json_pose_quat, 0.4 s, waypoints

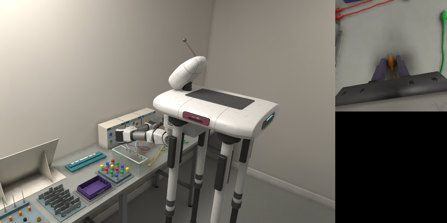R 649 -417 20, 8 -63 -77, -99 -13 1, 29. Base. Camera -475 1049 966, 55 -76 -35, -80 -60 6
{"arm": {"position": [0.649, -0.417, 0.020], "rotation": [0.225, 0.708, -0.620, 0.252], "gripper": 0.029}, "base": [0.000, 0.000, 0.000]}

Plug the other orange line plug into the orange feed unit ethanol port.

{"arm": {"position": [0.649, -0.417, 0.014], "gripper": 0.000}}
